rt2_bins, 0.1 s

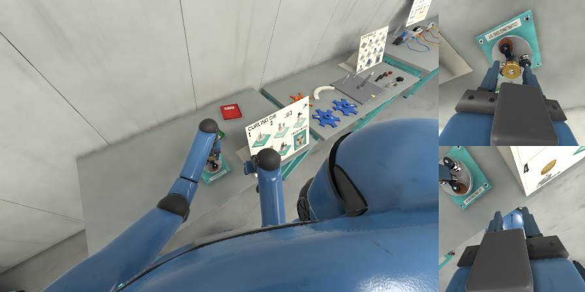R 335 -285 158, 28 -8 -96, -26 -97 0, 44. L 499 -151 110, 0 0 -100, 41 91 0, 52. Base. Camera 96 -27 820, 52 -22 -82, -39 -92 0

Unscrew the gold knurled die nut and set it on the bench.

0 128 128 128 128 128 128 136 128 128 128 128 128 128 114 128 128 128
